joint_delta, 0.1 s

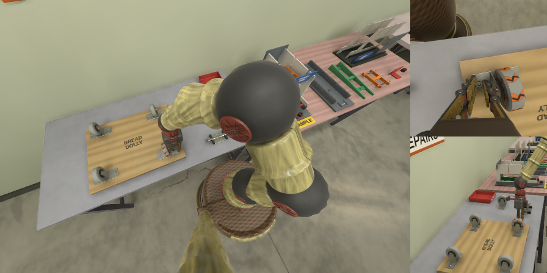R joints -36 -10 44 111 8 32 -151, 348 256 51, 0 9 -100, 1 100 9, 20. Torso joints 239. Camera 32 177 800, 41 -13 -91, -29 -96 0

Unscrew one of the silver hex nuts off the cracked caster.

R499496495503496505525501
